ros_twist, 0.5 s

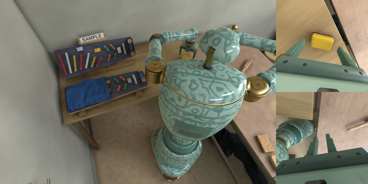R 418 -174 186, 1 1 -100, 81 -58 0, 25. L 558 74 61, -1 -1 -100, -22 -97 1, 100. Base. Camera -521 135 1120, 51 18 -84, 26 -96 -5

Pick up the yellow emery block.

right_twist: {linear: {x: 0.000, y: 0.000, z: 0.000}, angular: {x: 0.00, y: 0.00, z: 0.00}}
right_gripper: {position: 0.025}
left_twist: {linear: {x: 0.000, y: -0.001, z: -0.064}, angular: {x: 0.00, y: 0.00, z: 0.00}}
left_gripper: {position: 0.100}
cmd_vel: {linear: {x: 0.000, y: 0.000}, angular: {z: 0.000}}
